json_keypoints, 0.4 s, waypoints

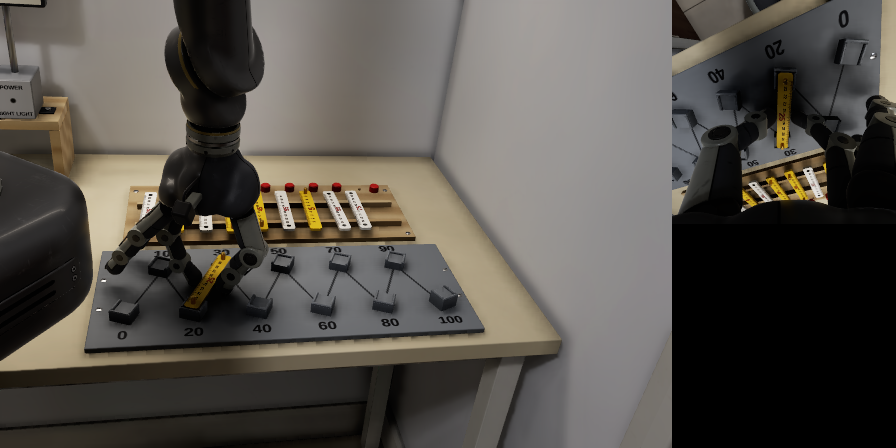R 424 11 27, -1 3 -100, -24 97 3, 19, tips 0 -22 176, 30 111 168, 0 20 178, -30 111 168. Camera -144 -406 520, 79 35 -50, 45 -89 10
{"arm": {"points": [425.0, 8.0, 147.3, 429.1, -7.6, 26.8, 419.6, 29.8, 27.8], "thumb": [0.0, -22.3, 176.1], "index": [30.3, 110.9, 167.9], "middle": [0.0, 19.5, 178.2], "ring": [-30.3, 110.9, 167.9]}}

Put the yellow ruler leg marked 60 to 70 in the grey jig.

{"arm": {"points": [434.3, 19.7, 175.4, 439.5, 0.7, 54.8, 427.5, 44.7, 56.0], "thumb": [0.0, -25.3, 176.1], "index": [30.3, 121.6, 159.4], "middle": [0.0, 22.8, 178.2], "ring": [-30.3, 121.6, 159.4]}}
